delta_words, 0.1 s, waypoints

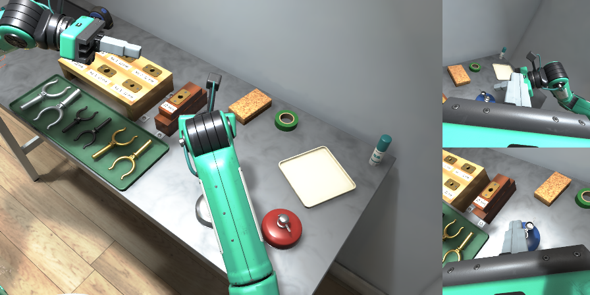R -33 649 592, -5 66 75, 100 0 6, 0. L -167 470 607, 97 22 -12, -6 -29 -96, 0. Camera 1590, 0 78 62, 100 0 0

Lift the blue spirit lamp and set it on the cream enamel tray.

R down 3 near 4 tipaway 0 open 40 L right 0 tipaway 0
